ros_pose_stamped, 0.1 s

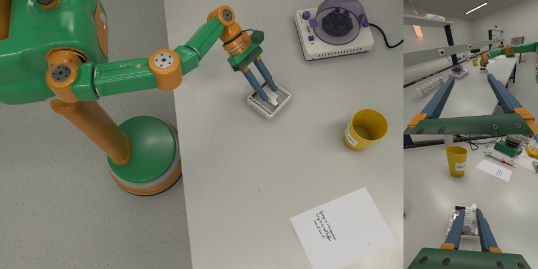R 537 -185 65, 45 -64 -63, -77 -63 9, 28. L 272 348 255, 62 -78 -7, -78 -62 -4, 80. Camera 382 -607 914, -4 36 -93, 99 -12 -9
right_pose: {position: {x: 0.5368, y: -0.1852, z: 0.0649}, orientation: {x: 0.822, y: -0.371, z: 0.372, w: 0.222}}
right_gripper: {position: 0.0277}
left_pose: {position: {x: 0.2716, y: 0.3476, z: 0.2553}, orientation: {x: 0.652, y: -0.333, z: 0.620, w: 0.283}}
left_gripper: {position: 0.0800}

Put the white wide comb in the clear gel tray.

right_pose: {position: {x: 0.5383, y: -0.1828, z: 0.0578}, orientation: {x: 0.822, y: -0.375, z: 0.367, w: 0.222}}
right_gripper: {position: 0.0228}
left_pose: {position: {x: 0.2717, y: 0.3486, z: 0.2549}, orientation: {x: 0.651, y: -0.333, z: 0.621, w: 0.283}}
